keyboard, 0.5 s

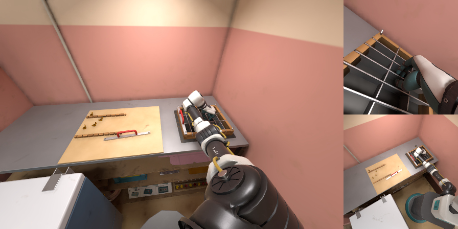R 270 580 671, 7 100 3, 99 -7 10, 14, tips 15 32 124, 24 61 126, 6 61 125, -10 40 62, -21 39 55. Base. Head -45 38. Camera 630, 1 64 77, 100 -2 0

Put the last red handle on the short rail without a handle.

> r72 middle 1 0 0 ring 0 1 2 little -1 0 4
